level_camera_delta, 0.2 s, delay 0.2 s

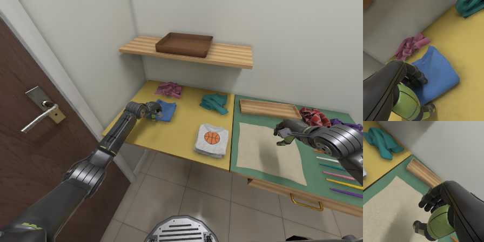R 391 453 321, 4 99 16, 20 -16 97, 27, tips 15 26 124, 21 68 125, 4 68 125, -12 69 122, -28 71 109. L -139 567 557, 6 98 19, -29 20 -94, 42, tips 15 -18 124, 21 -75 126, 4 -76 125, -12 -76 122, -28 -77 109. Base. Head -3 47. Camera 597, 0 74 68, 100 0 0

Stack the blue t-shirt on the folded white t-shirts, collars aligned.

R500500500500500500501t500500500i500500500m500500500r500500500l500500500 L501505501500500500501t500500500i500499500m500500500r500500500l500500500 B500500500
